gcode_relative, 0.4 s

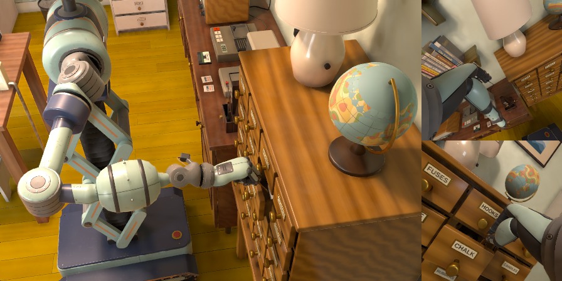R 480 -550 1097, 64 -3 -76, 76 -3 64, 0, tips 16 40 124, 18 51 126, 6 45 63, -10 43 55. L 378 -67 1436, 0 0 -100, -100 0 0, 96, tips 15 12 123, 21 -106 124, 4 -106 125, -13 -107 122. Camera 241 -1249 1994, 12 69 -71, 98 -20 -3

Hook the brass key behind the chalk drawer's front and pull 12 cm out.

T1 G91 G1 X4.5 Y-1.4 Z-14.3 A0.1 B8.1 C-0.6 S0.0
